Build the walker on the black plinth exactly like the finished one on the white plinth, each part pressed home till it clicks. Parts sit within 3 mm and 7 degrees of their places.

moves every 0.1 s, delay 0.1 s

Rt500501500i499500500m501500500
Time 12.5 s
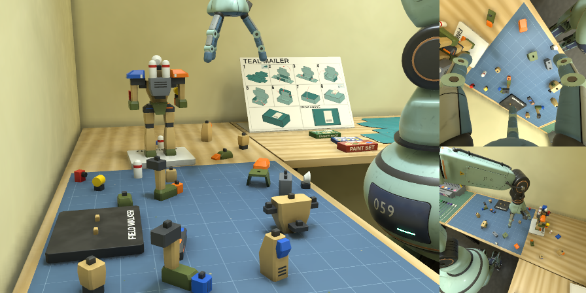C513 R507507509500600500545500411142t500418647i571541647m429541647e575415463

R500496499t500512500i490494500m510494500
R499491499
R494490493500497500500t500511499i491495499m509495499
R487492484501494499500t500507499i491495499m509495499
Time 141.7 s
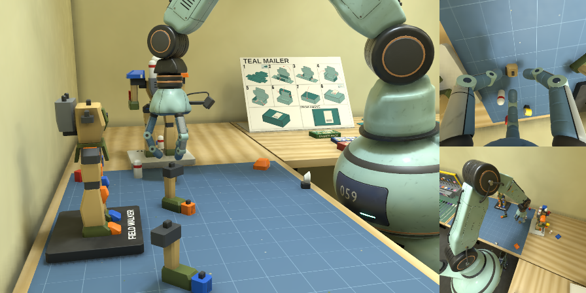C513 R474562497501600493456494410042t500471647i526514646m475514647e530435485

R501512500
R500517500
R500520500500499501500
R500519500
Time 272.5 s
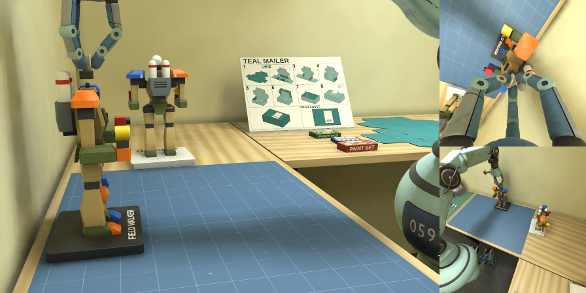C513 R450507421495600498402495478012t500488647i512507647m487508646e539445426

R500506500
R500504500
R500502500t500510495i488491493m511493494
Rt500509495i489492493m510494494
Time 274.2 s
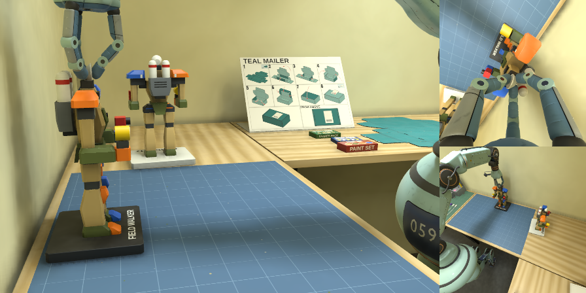C513 R449510421495600497403494478010t500489646i511507646m488508645e539444426

hold
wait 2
R500501500t500522487i474484480m525485482
R500500501t500509495i488493493m511493494
Rt500499500i501500500m499500500
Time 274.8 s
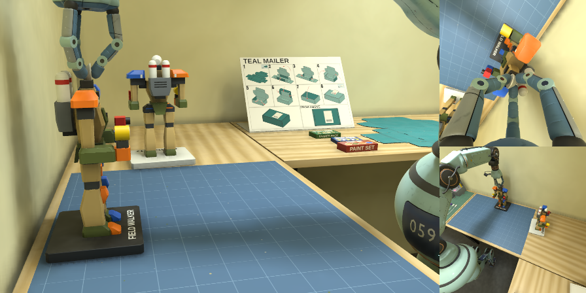C513 R449509421495600497403495478012t500488646i512507646m487508646e539444426

R499499500t500497500i502501500m498501500
Rt500496500i503502500m496502500
R500498500t500485499i511507499m487507500
R500494500t500484500i512507500m488506501
R500489500t500489500i509505500m493504501
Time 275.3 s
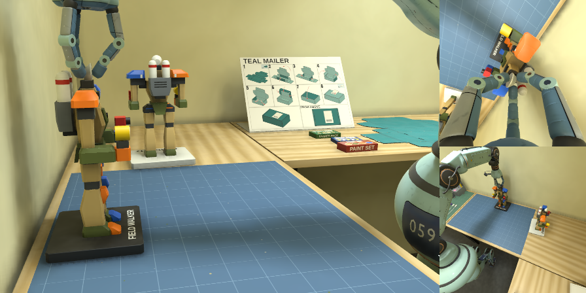C513 R449508421495600497403495478034t500475646i521512646m478513646e539444426

R501482500
R501476500
R500479500t500501500
R500487500
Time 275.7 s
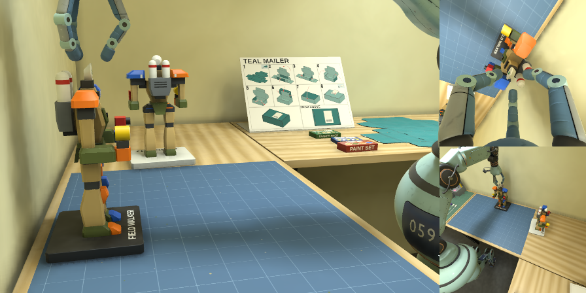C513 R449499421495600497403494478041t500471646i525514646m476515647e539445426

R500494500
hold
hold
hold
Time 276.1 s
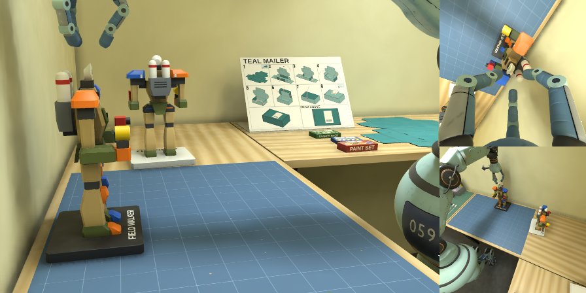C513 R449498421495600497403495478040t500472646i525514646m476515647e539445426

R504496500t500487500i511506500m489506500
R511491501t500475500i521512500m479512500
R525488502t500466500i530517500m470517500
R537488503t500463500i533519500m466519500
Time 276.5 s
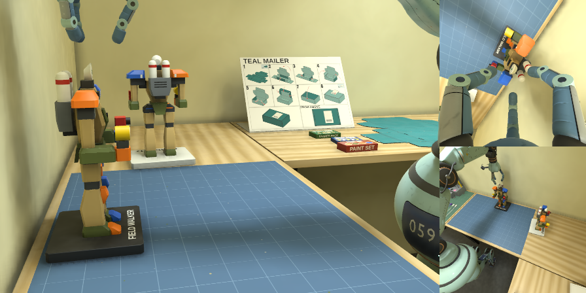C513 R455495421495600497403495478082t500450647i542524647m458525647e545438426

R543488504t500470500i529517499m471516499
R542490504t500482500
R531494503t500491499i509505499
R519497502
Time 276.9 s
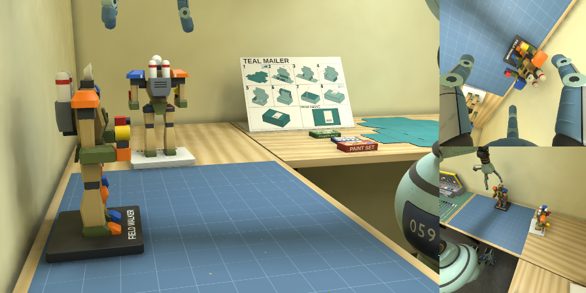C513 R473490423494600497403494478142t500419647i571541646m430540647e562424426

R508499501m499501500
hold
R500500500
hold
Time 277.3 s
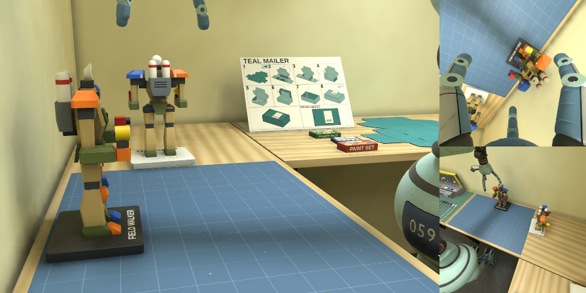C513 R474490423495600497403494478142t500418646i571541646m429541647e564423426

hold
hold
hold
hold
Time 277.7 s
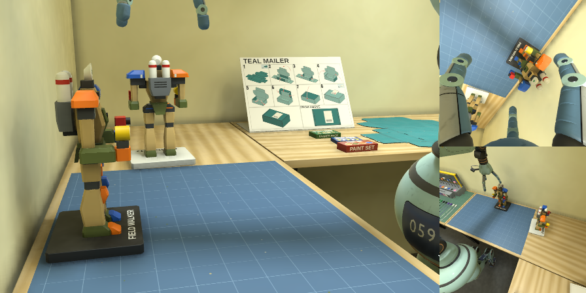C513 R474490423495600497403495478142t500418646i571541646m429541647e564423426

hold
hold
hold
hold
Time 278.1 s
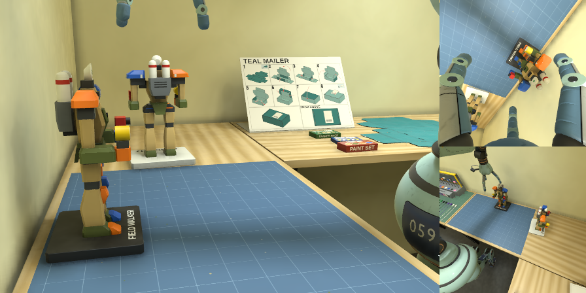C513 R474490423495600497403495478142t500418646i571541646m429541647e564423426

done
